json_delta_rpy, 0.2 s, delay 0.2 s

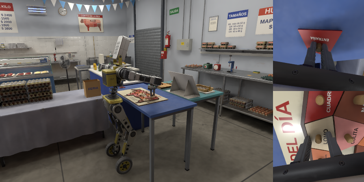R 403 -139 34, 0 0 -100, -98 -21 0, 34. L 292 504 23, 0 1 -100, -94 35 1, 13. Base. Camera -660 -1717 629, 46 85 -27, 88 -48 -2

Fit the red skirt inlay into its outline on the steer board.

{"right": {"position": {"x": 0.0, "y": 0.0, "z": 15.9}}, "left": {"position": {"x": -0.1, "y": 0.2, "z": 13.7}, "grip": 0.00}}
